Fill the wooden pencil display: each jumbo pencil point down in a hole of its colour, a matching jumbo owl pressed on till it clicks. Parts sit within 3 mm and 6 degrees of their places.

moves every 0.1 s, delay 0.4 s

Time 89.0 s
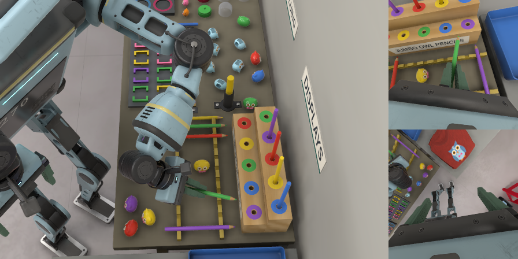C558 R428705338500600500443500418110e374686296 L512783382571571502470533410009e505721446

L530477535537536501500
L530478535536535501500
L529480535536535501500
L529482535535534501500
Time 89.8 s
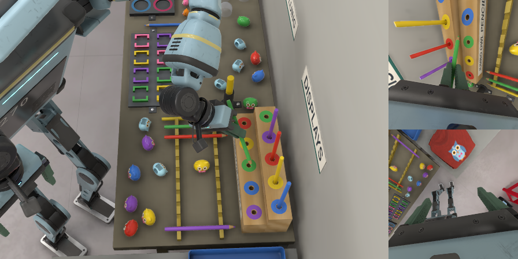C558 R428705338500600500443500418110e374686296 L535761410571571502433566535009e511687478

L522497526525525500500e498513530
L515499518517517500500e500517523
L507500508508507500500e500508510
hold
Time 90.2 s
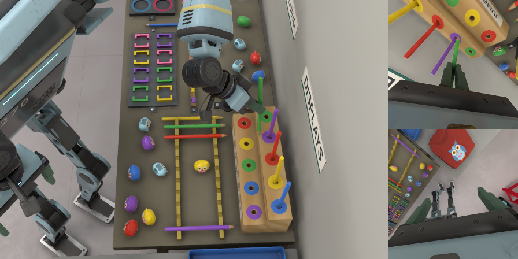C558 R428705338500600500443500418110e374686296 L548755425570571502466531589009e508678493

hold
hold
hold
L500510501e503511500
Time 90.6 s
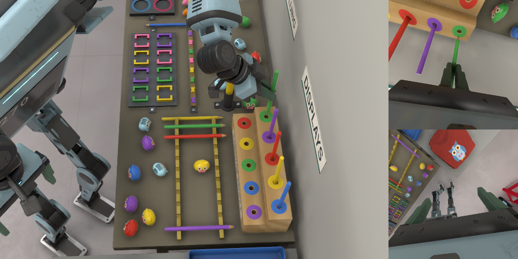C558 R429705339500600500443500418110e374686296 L557754435570571502497500600009e507682503

L500520500e505519502
L500527500e507527501
L500528500500501500500e506527501
L501526500e503523501
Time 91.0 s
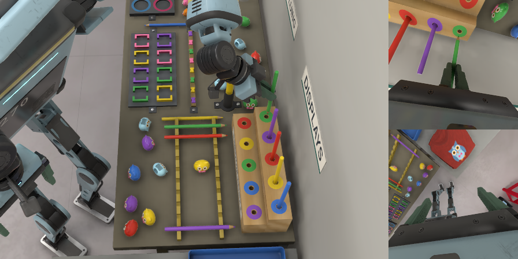C558 R428705338500600500443500418110e374686296 L557754435571571503497500600009e507682503

L500522500e503519499
L500510499
L500507500500500500511
hold
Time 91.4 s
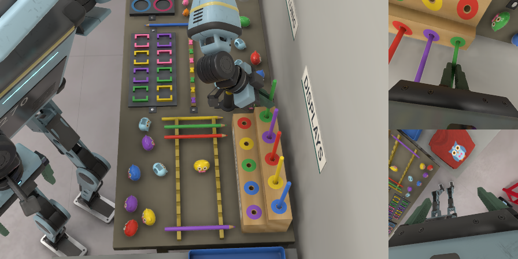C558 R428705338500600500443500418110e374686296 L557764435571571502497500600009e509692503

hold
hold
L497500500500499500500
L485500499496496500500
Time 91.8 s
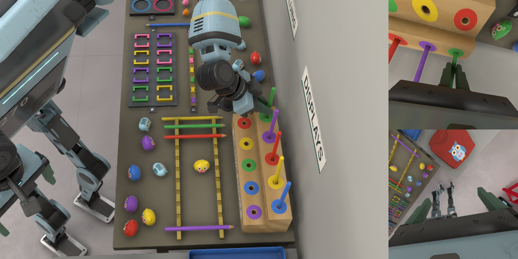C558 R428705338500600500443500418110e374686296 L557770435571571502497500600019e510697503

L473501496490490500500
L467503486480480500500
L465505474471471500500
L469507464466466499500
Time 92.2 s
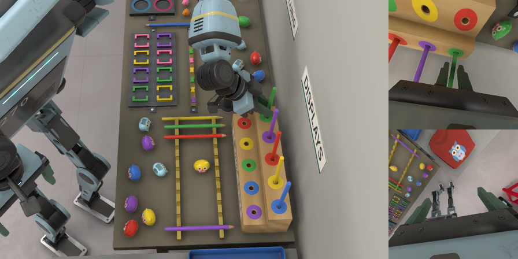C558 R428705338500600500443500418110e374686296 L557770435571571502497500600021e510697502

L474509456464464499500
L477510452463463499500
L477510452462462499500
L477510452462463499500
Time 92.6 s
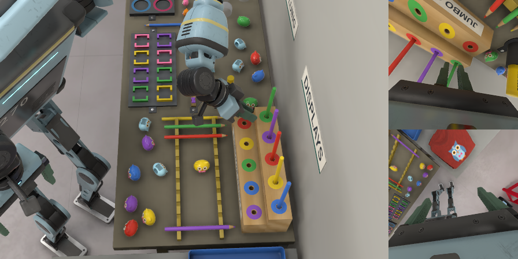C558 R428705338500600500443500418110e374686296 L543772429570571502469528591021e512702498

L478509452463463499500
L478509453463463499500
L477509453463463499500
L477509453463464499500
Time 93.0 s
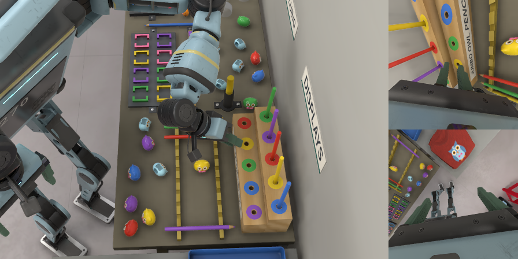C558 R428705338500600500443500418110e374686296 L532776409570571503433566534021e513715478

L478509454464465498500e476524457
L479510455465465498500e477508455
L479511455464465499500e477494454
L483514464468469499500e480490463
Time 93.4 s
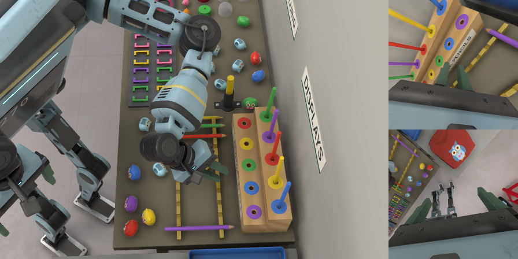C558 R428705338500600500443500418110e374686296 L522780388570571503437564456021e507730458

L490521479474475499500e486494476
L496519491484484500500e492498488
L499508497493494500500e498499496
hold
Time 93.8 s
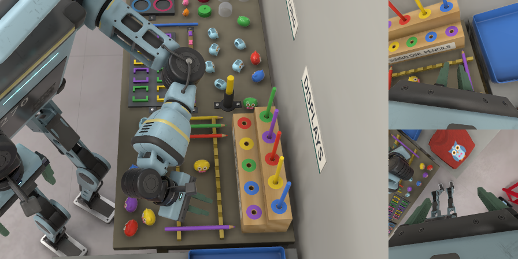C558 R428705338500600500443500418110e374686296 L513785367570571503478526406021e497735438

L500500501
hold
hold
L500508500e498499498
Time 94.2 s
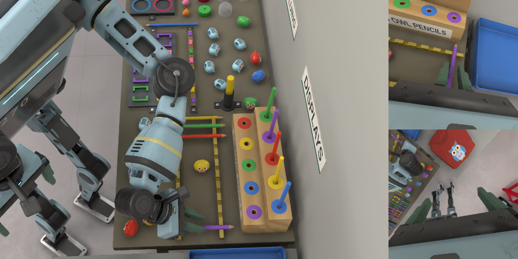C558 R428705338500600500443500418110e374686296 L510791361571571503503501400021e492733431

L500516500e497498496
L500518500e497497494
L500516500e497496494
L500509500
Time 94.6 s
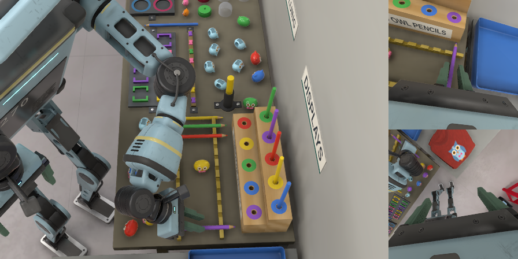C558 R428705338500600500443500418110e374687296 L510791361571571503503501400021e493733431

L500503500500500500487
hold
hold
hold
